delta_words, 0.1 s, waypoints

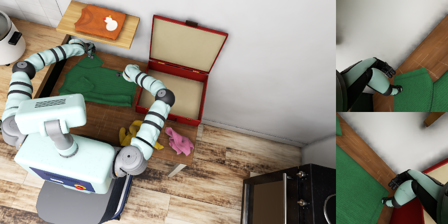R -59 1186 733, 0 100 1, 23 -1 97, 32, tips 13 17 105, 18 62 105, 4 62 105. L -333 1185 866, 0 100 1, -23 1 -97, 32, tips 13 -17 105, 18 -62 105, 3 -62 106. Base. Camera 2036, 11 92 38, 99 -12 0

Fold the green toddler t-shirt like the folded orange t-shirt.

R right 1 down 2 away 2 tipaway 0 open 1t500501500i500500500m500500500 L right 1 down 2 away 2 tipaway 0 open 1t500501500i500500500m500499500 B500500500
